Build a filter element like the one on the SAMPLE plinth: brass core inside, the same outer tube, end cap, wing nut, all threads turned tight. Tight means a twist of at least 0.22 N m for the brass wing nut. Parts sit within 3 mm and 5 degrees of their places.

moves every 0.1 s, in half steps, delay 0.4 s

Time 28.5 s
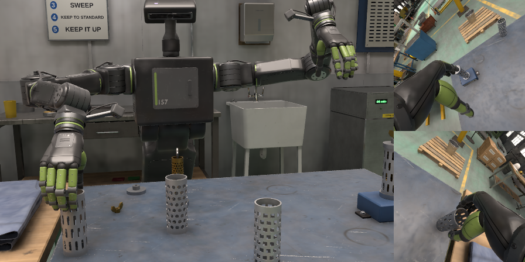C510 R433572444500600500505500400055t515507625i521576625m504578625r488580622l473578609e387521531 L593511532500600500477500597096t515512623i521394624m504394625r487393622l472396602e609508614

Rt500509499i500496499m500498499r500493500
Rt501520497i500492498m500496498
R500496504t502527495i499488497m500493498
R507490512
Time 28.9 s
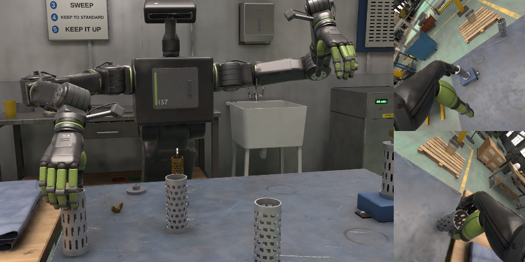C510 R433571444500600500505500400046t515511625i521571625m504573626r488574622l473573609e387521531 L593512532500600500477500597096t515512623i521394624m504394625r487393622l472396602e609508614

R516478525t502527495i499483496m501488497r500496500l500496500
R533460548500496500500t502526495
R550446567500494500500
R561434582500494500500
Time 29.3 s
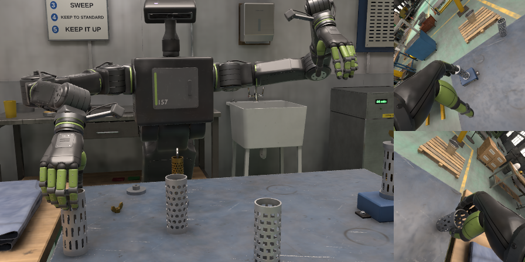C510 R433572445500600500505500400043t515514624i521571625m504573625r488567622l473569609e387521531 L593512532500600500477500597096t515512623i521394624m504394625r487393622l472396602e609508614

R565430588500494500500
R566430590500494500500
R566430590502494500500e510462497
R568430590502492500500e518458493
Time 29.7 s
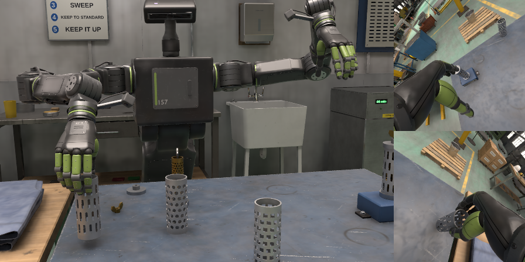C510 R440565453500600500507500400042t516514625i521571626m504572626r488564622l473566609e384518533 L593511532500600500477500597096t515512623i521394624m504394625r487393622l472396602e609508614

R568428590502492500500
R566428590502494500500
R566430592502494500500
R566430592500492500500
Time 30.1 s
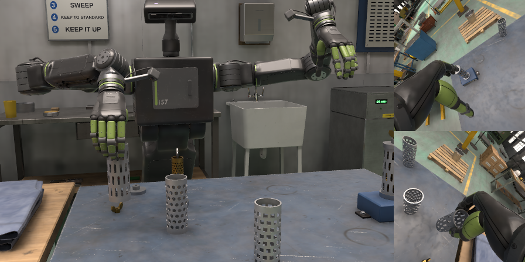C510 R454550472500600499511499401042t516514625i521570626m504572626r488564622l473565609e384511533 L593512532500600500477500597096t515512623i521394624m504394625r487393622l472396602e609508614

R566432590500492500500
R563446586502494500500
R555466576502494500500
R533496550
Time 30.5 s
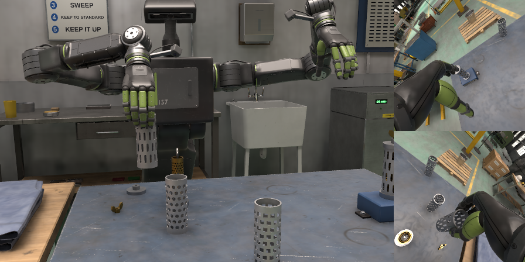C510 R469536491500600500516500401042t516514625i521570626m504572626r488564622l473565609e391502531 L593512532500600500477500597096t515512623i521394624m504394625r487393622l472396602e609508614

R511518521
R498518504t500527494
R496506502
R498498502500498500500
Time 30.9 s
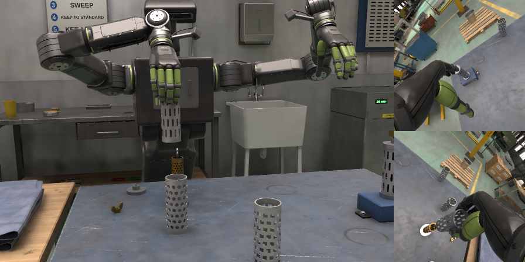C510 R483525508500600499521499402042t516514625i521570626m504572626r488564622l473565609e403494529 L594512532500600500477500597096t515512623i521394624m504394625r487393622l472396602e609508614

Rr500498499
R498496502500500500500
R496500502
R496510502
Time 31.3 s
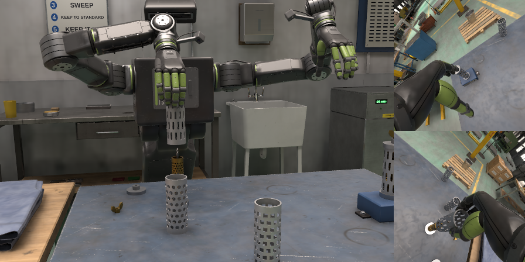C510 R485528511500600500521500402042t515514624i521570626m504572626r488564622l473565609e404494528 L593512532500600500477500597096t515512623i521394624m504394625r487393622l472396602e609508614

R498526500
R498550500
R498574502
R498590502
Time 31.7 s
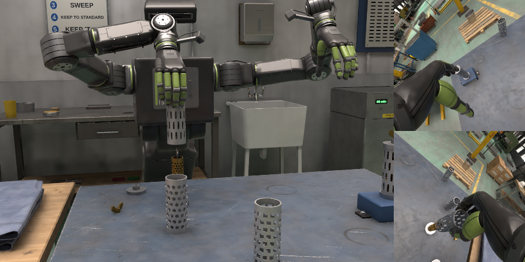C510 R485528511500600500522500402042t515514624i521570626m504572626r488563621l473565609e404494528 L594512532500600500477500597096t515512623i521394624m504394625r487393622l472396602e609508614

R498594502
R498592502
R498582502
R498560502
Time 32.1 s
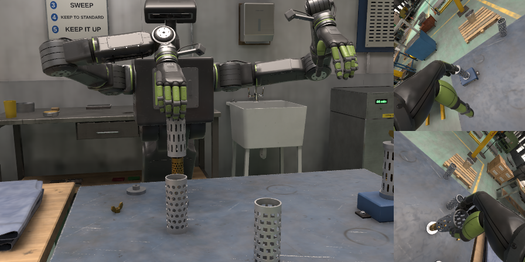C510 R485539511500600500522500402042t515514624i521570626m504572626r488563621l473565609e404500527 L594512532500600500477500597096t515512623i521394624m504394625r487393622l472396602e609508614

R496536502
R496516502
hold
hold
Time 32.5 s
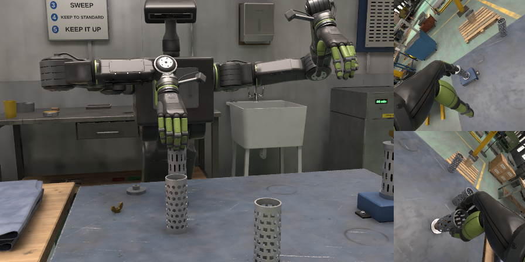C510 R485559511499600500522500402042t515514624i521570626m504572626r488563621l473565609e403510525 L594512532500600500477500597096t515512623i521394624m504394625r487393622l472396602e609508614

R498496502
hold
R500500498502500500500
R502504496504500500500
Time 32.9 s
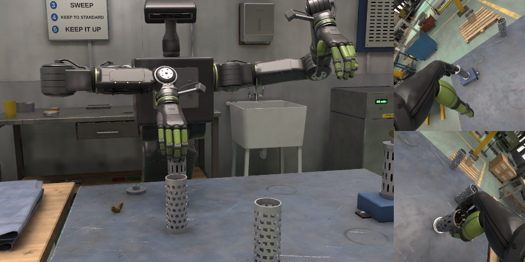C510 R485564511500600500522500402042t515514624i521570626m504572626r488563621l473565609e403513525 L594512532500600500477500597096t515512623i521394624m504394625r487393622l472396602e609508614

R502506496506500500500
R500506498506500500500
R498506498506500500500
R498506500
R498506500502500500500
R498506500
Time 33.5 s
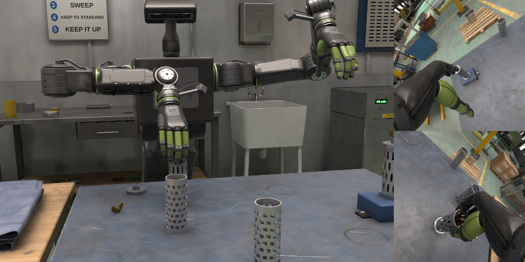C510 R486566510499600503522503402042t515514624i521570626m504572626r488563621l473565609e404514525 L594512532500600500477500597096t515512623i521394624m504394625r487393622l472396602e609508614

R498504502
R498502502t502527494i499483495
R498502502
R498502502
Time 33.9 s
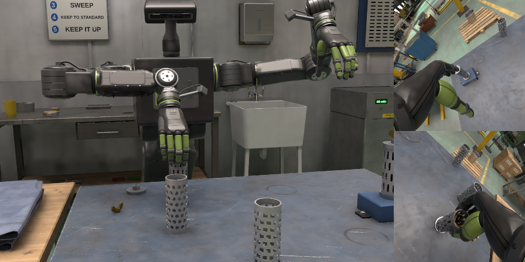C510 R486567509499600506522506403042t515514624i521570626m504572626r488563621l473565609e404515525 L593512532500600500477500597096t515512623i521394624m504394625r487393622l472396602e609508614

R496502502
R498498502
hold
hold
